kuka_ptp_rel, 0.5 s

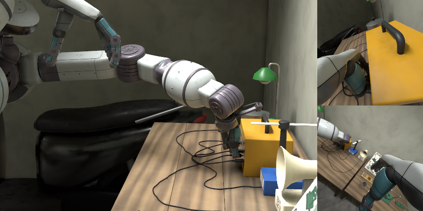R joints 46 92 40 118 -82 101 -151, 493 -487 428, 0 0 -100, 100 0 0, 119, tips 21 -14 152, 30 130 154, 6 130 155. L joints 131 -2 -110 50 80 -102 147, 929 -42 39, 18 -3 -98, 7 -100 4, 0, tips 22 -44 133, 27 -69 136, 9 -55 80. Torso joints 291. Base. Camera 660 -1545 558, 1 98 -22, 100 -1 0

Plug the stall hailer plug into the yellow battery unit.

R: PTP_REL {A1 -0.15, A2 0.00, A3 -0.14, A4 -0.04, A5 -0.09, A6 -0.17, A7 -0.06}
L: PTP_REL {A1 -2.82, A2 -1.50, A3 5.05, A4 -4.98, A5 -4.95, A6 -2.58, A7 -1.38}
L: GRIP(0.3)
L: SET_middle({middle_x 0.0, middle_y 0.0, middle_z -1.2})
